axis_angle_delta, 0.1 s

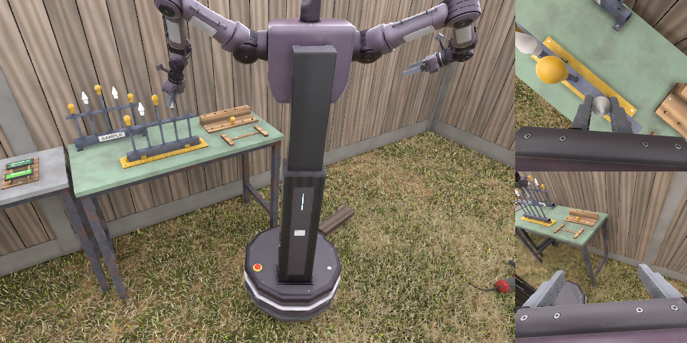R 265 -485 1184, 45 74 -50, 86 -52 0, 110. L 247 596 1036, 16 33 -93, 91 -42 0, 25. Base. Camera -1188 164 1615, 83 1 -56, 1 -100 0

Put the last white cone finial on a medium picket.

left position: 0.0 0.0 -0.7; rotation: 0.84 -0.38 -0.37 0.1; gripper: 0.0
base: 0.0 0.0 0.0
